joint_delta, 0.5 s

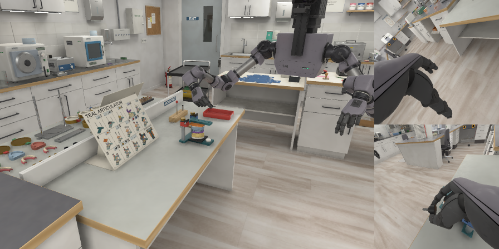R joints 30 36 85 82 -99 0, 521 -336 195, -40 54 -74, 87 48 -12, 12, tips 14 28 124, 22 64 126, 5 45 62, -12 42 56, -28 40 51. L joints 7 41 129 40 -89 16, 470 360 214, 0 0 -100, -98 17 0, 96, tips 15 10 124, 26 -103 125, 5 -104 125, -11 -40 66, -27 -37 59. Torso joints 733. Base. Camera 1729 465 650, -72 -58 -37, -63 78 0

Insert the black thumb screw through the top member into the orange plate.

R492485565425553470488t503515496i499487495m500500500r500500500l500500500 L500501500501500500500t500500500i500500500m500500500r500500500l500500500 B500500500
